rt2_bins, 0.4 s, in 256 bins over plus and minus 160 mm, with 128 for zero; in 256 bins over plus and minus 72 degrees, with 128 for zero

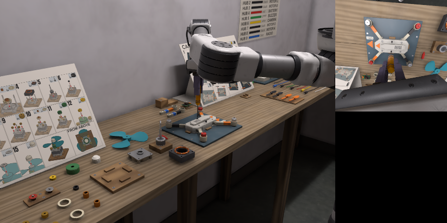R 679 60 146, 0 0 -100, -28 96 0, 17. Base. Camera -33 947 504, 65 -67 -36, -71 -70 0

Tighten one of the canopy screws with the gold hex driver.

0 128 128 128 128 128 217 237 128 128 128
